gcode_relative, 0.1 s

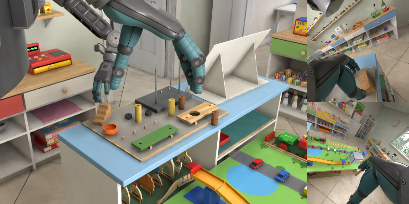R 388 -361 485, 0 0 -100, 100 0 0, 96, tips 15 -12 123, 21 106 124, 4 106 125, -13 107 122. L 245 402 105, -1 0 -100, 37 93 0, 61, tips 15 -9 124, 24 -85 125, 6 -85 125, -10 -40 67. Base. Camera 351 -829 682, 7 89 -44, 100 -7 1

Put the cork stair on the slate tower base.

T2 G91 G1 X-0.2 Y-0.2 Z-1.1
T2 M100 (thumb) -0.1 -1.1 0.0
